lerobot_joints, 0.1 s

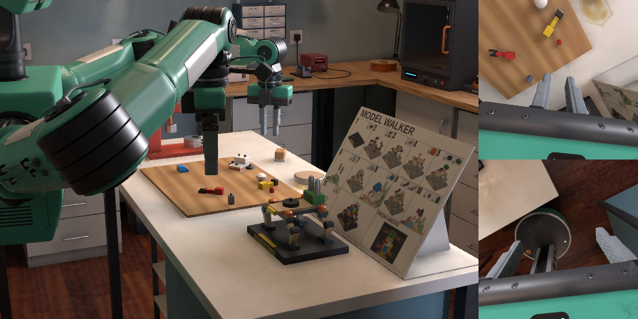R joints 132 66 -101 125 -59 102 -110, 397 -298 1111, 0 0 -100, -14 -99 0, 110. L joints 106 46 -101 84 101 -92 -86, 664 320 990, 0 0 -100, 84 -54 0, 22. Torso joints 548. Base. Camera 215 -1369 1425, 20 94 -28, 98 -21 -1
{"right_j1.pos": 132.5, "right_j2.pos": 65.6, "right_j3.pos": -100.6, "right_j4.pos": 125.4, "right_j5.pos": -59.3, "right_j6.pos": 102.4, "right_j7.pos": -110.2, "right_grip.pos": 100, "left_j1.pos": 105.6, "left_j2.pos": 46.2, "left_j3.pos": -100.5, "left_j4.pos": 83.5, "left_j5.pos": 100.8, "left_j6.pos": -91.9, "left_j7.pos": -86.0, "left_grip.pos": 20, "t1.pos": 548.2, "forward.pos": 0.0, "left.pos": 0.0, "turn_left.pos": 0.0}

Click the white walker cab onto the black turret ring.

{"right_j1.pos": 132.5, "right_j2.pos": 65.6, "right_j3.pos": -100.6, "right_j4.pos": 125.4, "right_j5.pos": -59.4, "right_j6.pos": 102.5, "right_j7.pos": -110.3, "right_grip.pos": 100, "left_j1.pos": 105.6, "left_j2.pos": 50.9, "left_j3.pos": -101.2, "left_j4.pos": 82.6, "left_j5.pos": 99.8, "left_j6.pos": -92.2, "left_j7.pos": -94.0, "left_grip.pos": 20, "t1.pos": 548.1, "forward.pos": 0.0, "left.pos": 0.0, "turn_left.pos": 0.0}
